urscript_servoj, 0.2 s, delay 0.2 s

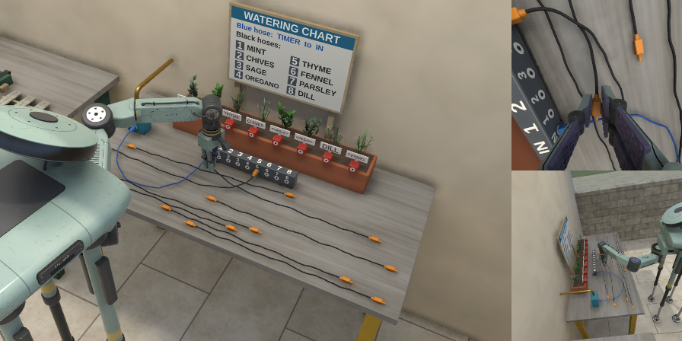R joints -48 109 87 96 -110 -91 -131, 739 -24 80, -1 0 -100, -99 15 1, 13. Torso joints 590. Base. Camera -378 -838 1320, 64 36 -67, 54 -84 6
servoj([-0.8324, 1.9024, 1.5131, 1.6823, -1.9112, -1.5922, -2.2802])
rq_move(227)
set_torso([0.590])
set_base([0.000, 0.000, 0.0000])

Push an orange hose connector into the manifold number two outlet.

servoj([-0.7834, 1.8762, 1.5078, 1.6270, -1.8797, -1.6204, -1.9585])
rq_move(255)
set_torso([0.592])
set_base([0.000, 0.000, -0.0001])
